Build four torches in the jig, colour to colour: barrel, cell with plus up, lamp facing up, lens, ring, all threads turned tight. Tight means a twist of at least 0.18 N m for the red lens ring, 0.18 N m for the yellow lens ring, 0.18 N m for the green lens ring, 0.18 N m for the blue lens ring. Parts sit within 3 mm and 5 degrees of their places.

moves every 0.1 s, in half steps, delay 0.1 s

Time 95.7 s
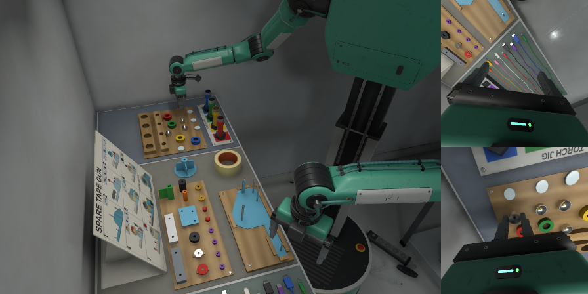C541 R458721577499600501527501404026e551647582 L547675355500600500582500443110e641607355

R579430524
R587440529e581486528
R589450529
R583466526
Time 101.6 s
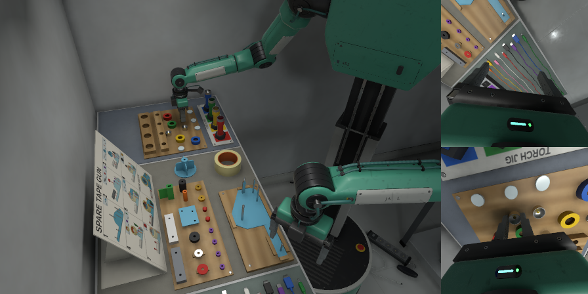C541 R460728559500600500527500404026e550653574 L547675355500600500582500443110e641607355

R548414513
R565418516
R578428520e572486532
R587440523
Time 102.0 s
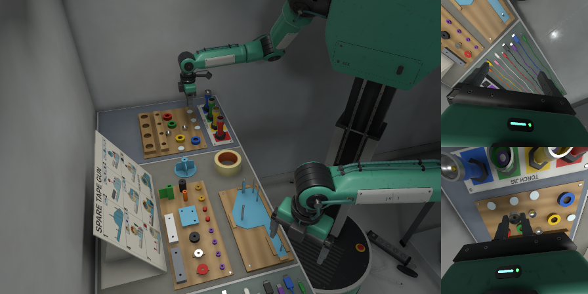C541 R473710563500600500526501404026e563649583 L548675355500600500582500443110e641607355

R591450525
R585464523
R572480521
R549500515
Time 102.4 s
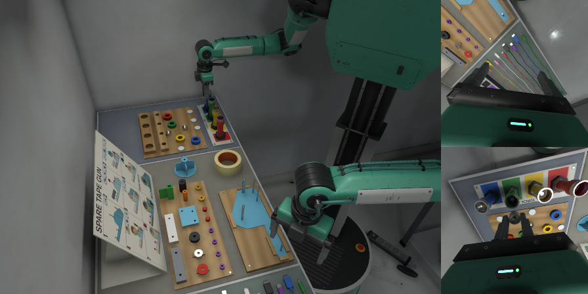C541 R490702567499600501526501404026e581645587 L548675355500600500582500443110e641607355

R530514510
R513514504
R504508501
hold
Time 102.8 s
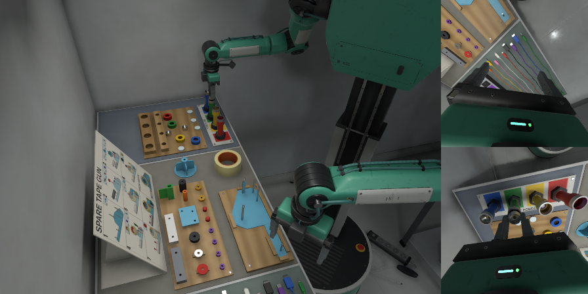C541 R494705569500600500526500404026e584645587 L547675355500600500582500443110e640607355

hold
R504498501
hold
hold
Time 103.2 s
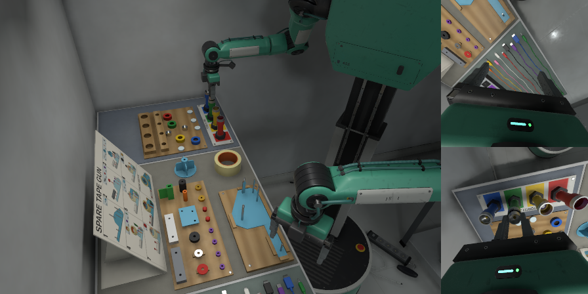C541 R494705569500600500526500403026e584645586 L547675355500600500582500443110e640607355

R502498500
hold
R500498500
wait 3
R504500501
hold
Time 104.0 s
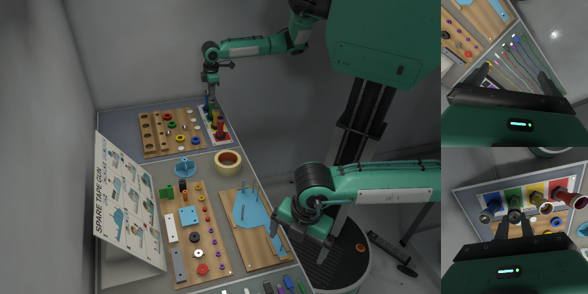C541 R494705569500600500526500404026e584645586 L547675355500600500582500443110e640607355

R504502501
R504506501
R502508500
R502508500
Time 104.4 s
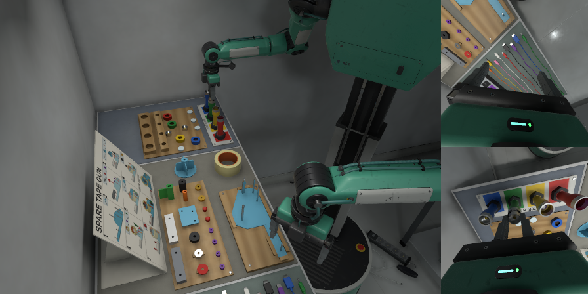C541 R494706569500600500526500403026e584646586 L547675355500600500582500443110e640607355

R502508500498500500510
R504506501498500500509
hold
hold
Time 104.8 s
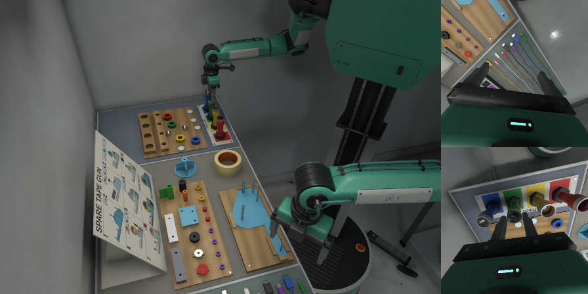C541 R494708569500600500526500403035e584646586 L547675355500600500582500443110e640607355

R502498500
hold
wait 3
R500470498
R491448491500500500503
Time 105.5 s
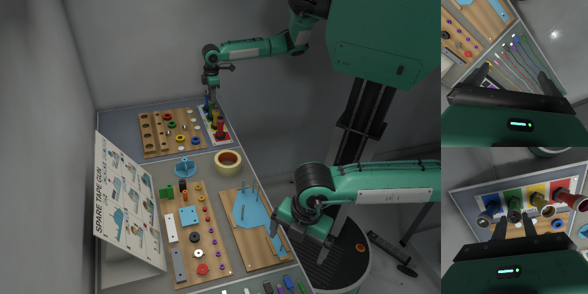C541 R494706568500600500526500403035e584645586 L547675355500600500582500443110e640607355

R463470471
R438506451
R429538444
R433558447
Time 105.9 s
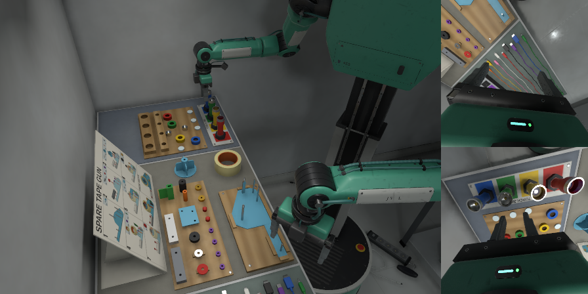C541 R482706559500600499526499404038e570649584 L547675355500600500582500443110e640607355

R438568453502500502500
R440568454
R449562459
R458554466
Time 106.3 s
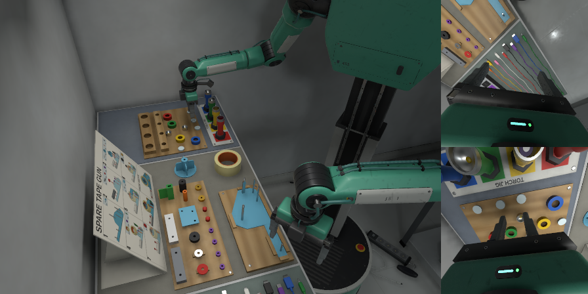C541 R468722549501600500526500404038e556655575 L547675355500600500582500443110e641607355

R470540478
R484526488
R495514495
R500506498
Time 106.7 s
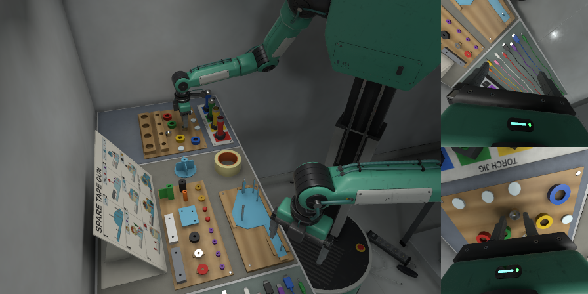C541 R463729546500600500527500404038e551657570 L547675355500600500582500443110e641607355

hold
hold
R502498500
hold
R502500502
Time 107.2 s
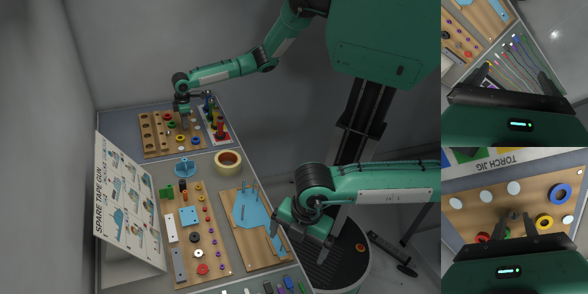C541 R463729545500600500527500404038e551657570 L547675355500600500582500443110e641607355

R502510502
R504518501
R504518501
R502512502
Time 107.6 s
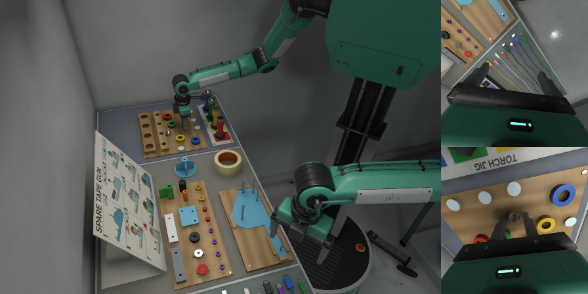C541 R463733546500600500527500404038e550658569 L547675355500600500582500443110e641607355

hold
hold
R504498499500500500484
hold
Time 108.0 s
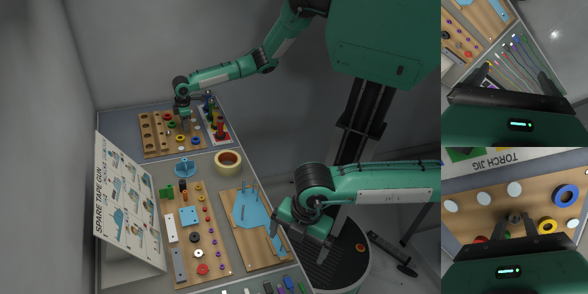C541 R463734546500600500527500404028e550658569 L547675355500600500582500443110e641607355

hold
R502498500500500500493
R502494500
R506472501
R512444502
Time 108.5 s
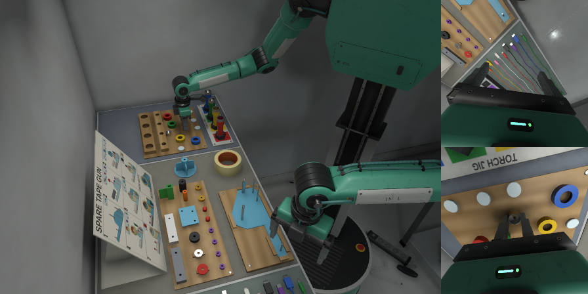C541 R463733546500600500527500404026e551658569 L547675355500600500582500443110e641607355

R529422504
R547412505e543488530
R568418508498500500500
R583428512
